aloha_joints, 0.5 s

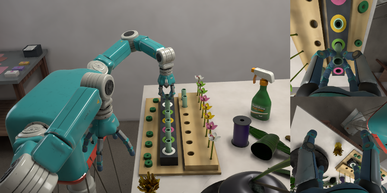R joints 95 81 -48 130 129 -105 -11, 270 -261 310, 0 0 -100, 0 100 0, 126, tips 0 -73 123, 72 0 123, 0 72 123, -72 0 123. L joints 63 92 -55 125 -79 88 -77, 349 371 148, -1 -1 -100, -59 -81 1, 19, tips 0 15 122, 17 0 122, 0 -17 122, -16 0 123. Torso joints 607. Base. Camera 562 -931 869, -21 85 -47, 98 20 -7
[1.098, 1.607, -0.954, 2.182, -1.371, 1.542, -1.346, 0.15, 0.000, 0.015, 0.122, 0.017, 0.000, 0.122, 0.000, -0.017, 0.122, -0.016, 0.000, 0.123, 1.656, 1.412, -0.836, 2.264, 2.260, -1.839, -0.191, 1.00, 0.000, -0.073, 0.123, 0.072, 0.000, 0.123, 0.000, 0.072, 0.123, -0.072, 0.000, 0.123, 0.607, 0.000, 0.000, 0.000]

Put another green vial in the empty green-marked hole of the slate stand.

[1.003, 1.589, -0.996, 2.205, -1.481, 1.439, -1.336, 0.04, 0.000, 0.005, 0.117, 0.002, 0.000, 0.115, 0.000, -0.003, 0.115, 0.000, 0.000, 0.115, 1.655, 1.413, -0.835, 2.265, 2.260, -1.839, -0.191, 1.00, 0.000, -0.073, 0.123, 0.072, 0.000, 0.123, 0.000, 0.072, 0.123, -0.072, 0.000, 0.123, 0.607, 0.000, 0.000, 0.000]
